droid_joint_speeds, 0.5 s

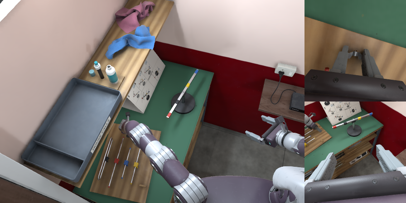R joints 14 -17 28 145 109 44 20, 357 -112 422, 64 51 -58, 67 -73 10, 94. L joints 41 94 -5 56 25 26 114, 501 513 25, 26 -2 -96, -6 -100 0, 34. Torso joints 862. Base. Camera -132 237 1475, 51 10 -86, 4 -100 -9

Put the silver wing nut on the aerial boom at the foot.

[0.00, 0.00, 0.00, 0.00, 0.00, 0.00, 0.00, 0.00, -0.01, -0.19, 0.04, 0.19, -0.03, -0.04, -0.01, 0.75, 0.000, 0.000, 0.000, 0.000]
